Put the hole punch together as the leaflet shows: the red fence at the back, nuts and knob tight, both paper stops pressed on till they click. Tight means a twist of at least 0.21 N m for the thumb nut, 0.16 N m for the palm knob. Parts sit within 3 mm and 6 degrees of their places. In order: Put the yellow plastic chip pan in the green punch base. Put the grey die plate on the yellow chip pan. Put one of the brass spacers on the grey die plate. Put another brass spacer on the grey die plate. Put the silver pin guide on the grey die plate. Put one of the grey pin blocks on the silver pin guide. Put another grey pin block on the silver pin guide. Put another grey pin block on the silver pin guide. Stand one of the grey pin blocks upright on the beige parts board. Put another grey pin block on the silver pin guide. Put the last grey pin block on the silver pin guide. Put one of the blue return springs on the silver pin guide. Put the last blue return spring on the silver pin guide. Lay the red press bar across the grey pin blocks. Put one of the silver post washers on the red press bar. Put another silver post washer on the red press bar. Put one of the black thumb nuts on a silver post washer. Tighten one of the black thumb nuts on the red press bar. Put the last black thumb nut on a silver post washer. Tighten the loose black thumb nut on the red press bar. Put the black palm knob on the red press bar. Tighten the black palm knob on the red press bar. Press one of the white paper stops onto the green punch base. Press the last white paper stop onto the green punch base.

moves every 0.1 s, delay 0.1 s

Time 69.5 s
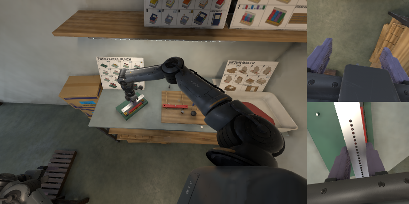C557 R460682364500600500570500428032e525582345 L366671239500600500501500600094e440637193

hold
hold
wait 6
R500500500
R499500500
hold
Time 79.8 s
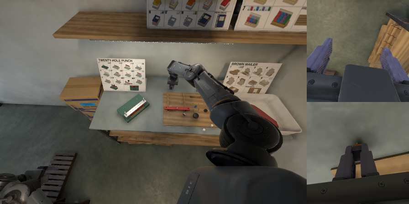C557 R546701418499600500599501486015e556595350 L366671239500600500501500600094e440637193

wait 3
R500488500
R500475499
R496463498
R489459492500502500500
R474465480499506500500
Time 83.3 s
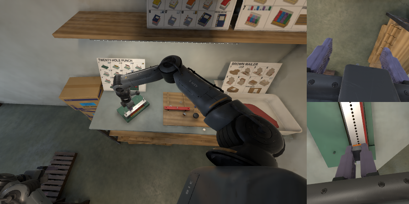C557 R455682351499600500570500428015e521580344 L366670239500600500501500600094e440637193

R501505500
R500505500
R500505500
R500505500
R500506500
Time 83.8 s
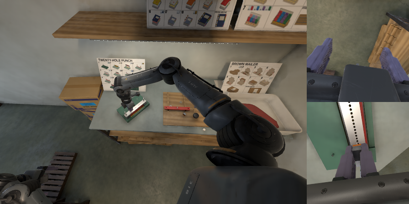C557 R455685350499600500570500428015e521582344 L366670239500600500501500600094e440637193

R500506500
R500505500
R500504500
R500505500
R500505500
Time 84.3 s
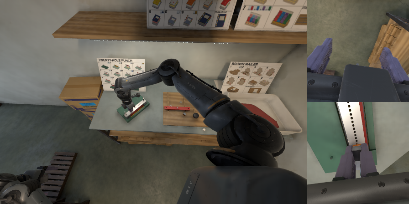C557 R455688350499600500570500428015e520583343 L366670239500600500501500600094e440637193

R500504500
R500503500
R500501500499500500500
hold
hold
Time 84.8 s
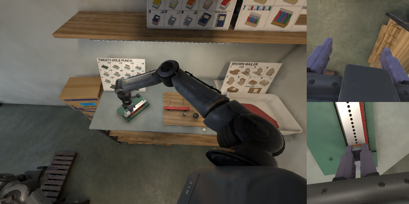C557 R455689350499600499569500428015e520584343 L366670239500600500501500600094e440637193

hold
hold
hold
R500500499
hold
hold
hold
R500500500500500500514
R500500500500500500511
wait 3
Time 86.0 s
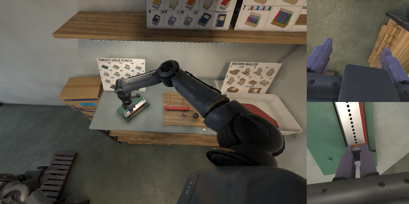C557 R455689350499600499569500428017e520584343 L366670239500600500501500600094e440637193

hold
R500494500
R500483500
R503471501500499500504
R508462501500497500500
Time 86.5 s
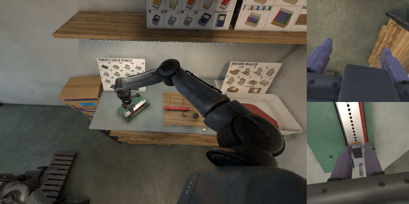C557 R456684350499600499570500428026e522580345 L366670239500600500501500600094e440637193

R523466500500491500500
R544483499500483500500
R560496498500477500500e554489519
R564501497500475500500e558490514
R562502497500475500500e557494510
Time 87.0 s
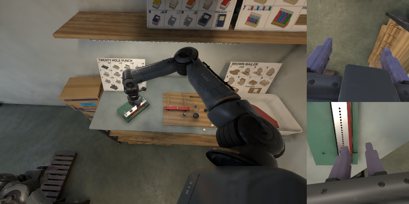C557 R477673350499600499587501451030e547573353 L366671239500600500501500600094e440637193

R562504498500475499500e556497504
R563506498500475500500e559499500
R563507498500475500500
R562507498501476499500
R561507498501476499500
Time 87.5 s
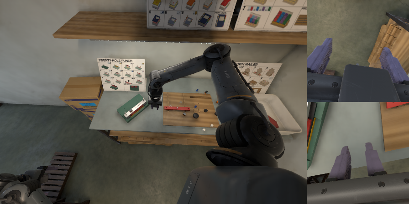C557 R511676348499600500600501497030e580573352 L366671239500600500501500600094e440637193

R562508498500475500500
R563508499500475500500
R563507498500475499500
R560507498500475499500
R555507498500478500500e547504463
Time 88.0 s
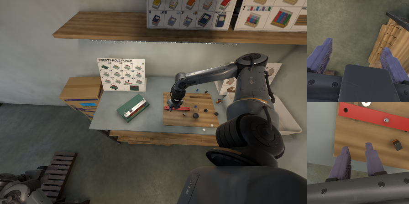C557 R545680347500600500591500542030e612576336 L366671239500600500501500600094e440637193

R547506498500481500500e539505465
R536504499500485500500
R524502500500490500500
R513501500500495500500
R505501500
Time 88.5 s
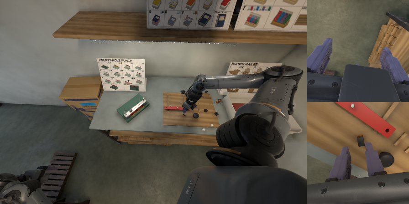C557 R566682346499600500575501566030e626576323 L366671239500600500501500600094e440637193

hold
hold
hold
hold
R500508500
R499517501500501500500
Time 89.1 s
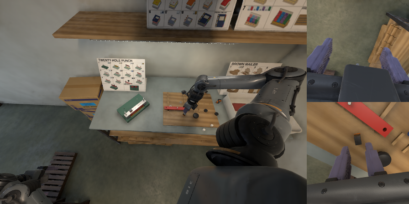C557 R566683346499600500575501566030e625576323 L366671239500600500501500600094e440637193

R499523500
R500526500501501500500e483493518
R500525500e481492519
R500520500500501500500e484497515
R499514500
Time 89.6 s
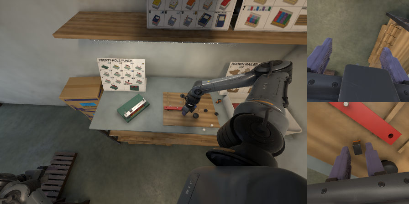C557 R566696346500600500576500565030e617574332 L366671239500600500501500600094e440637193

R500509499
R500504500
hold
R500500500
R501500500500500500470
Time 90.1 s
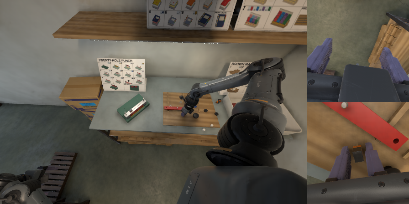C557 R566699346500600500576500565030e615575334 L366671239500600500501500600094e440637193

hold
R500500500
hold
hold
hold
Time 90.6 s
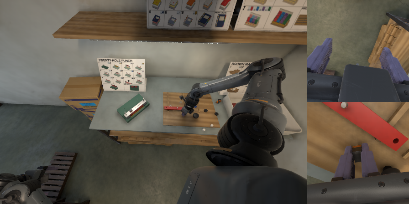C557 R566699346500600500576500565015e615575334 L366671239500600500501500600094e440637193

hold
hold
R500488500
R498475500
R490465501500504500500
R477461502500510500500
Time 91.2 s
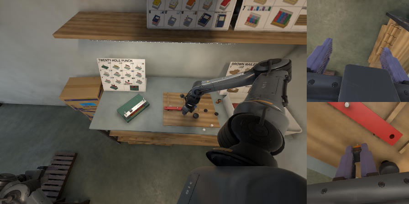C557 R564690346499600500578500563015e620573330 L366671239500600500501500600094e440637193

R458470503500517499500
R444482505499522499500
R436487505499525500500
R436488505500526500500
R437488505501526500500
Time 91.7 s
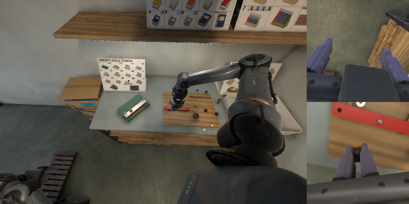C557 R535678349500600500596500527015e600576344 L366671239500600500501500600094e440637193

R437488504500526500500e441500524
R437488504500525500500
R437488505500525500500
R437489504500526500500
R437490505500526500500
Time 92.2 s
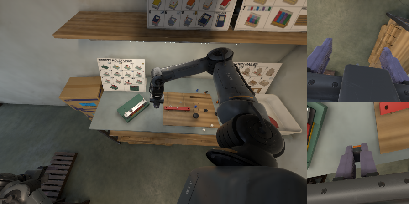C557 R500672351500600500598499478015e568576353 L366671239500600500501500600094e440637193

R437492505501526500500
R437495505501526501500e441500495
R438499504500526501500e440497490
R442504504500524500500e439495485
R457516503501517500500e453499484
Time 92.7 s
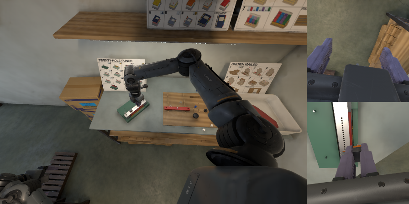C557 R466671354501600500576499435015e534576350 L366671239500600500501500600094e440637193

R476527502501510500500e471509487
R492527501e485513493
R499520501e495510497
R501510501500500501500
hold
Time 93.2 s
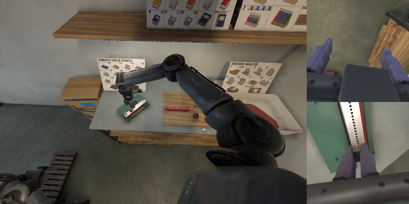C557 R460681355500600500569500428015e525579346 L366670239500600500501500600094e440637193

hold
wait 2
R500501501
R500503501
R500505500
R501505500499500501500
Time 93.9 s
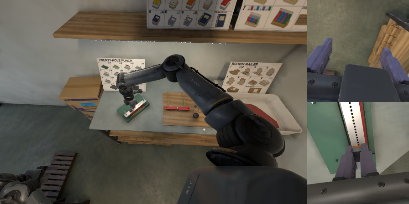C557 R460682355500600500569500428015e525580346 L366670239500600500501500600094e440637193

R501505500
R501505501
R500505500
R499505500
R500505500
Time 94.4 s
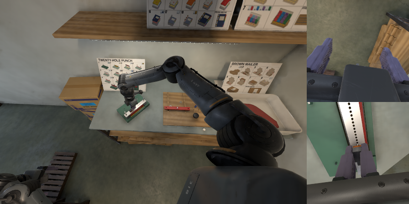C557 R460685355499600499569500428015e525582346 L366670239500600500501500600094e440637193

R500505500
R500505500
R500505500
R500505500
R500505500
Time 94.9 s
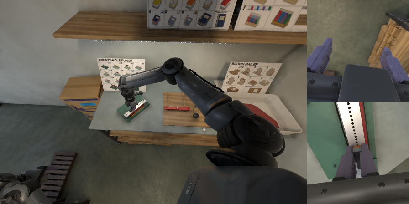C557 R460688355499600499569500428015e525583345 L366670239500600500501500600094e440637193

R500504500
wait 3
R500500500500500500514
R500500500500500500511
hold
hold
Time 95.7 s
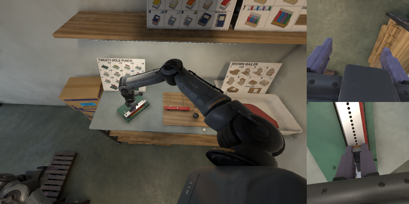C557 R460689355499600499570500428015e524584345 L366670239500600500501500600094e440637193

hold
hold
R500494500
R500483500
R502471501500500500504
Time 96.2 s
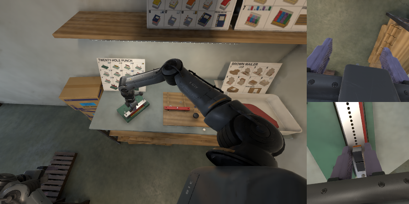C557 R460687355499600499569500428026e525582346 L366670239500600500501500600094e440637193

R506462502
R521467507500501500500
R542483513500502500500e543484515
R557495517
R561499518499502499500
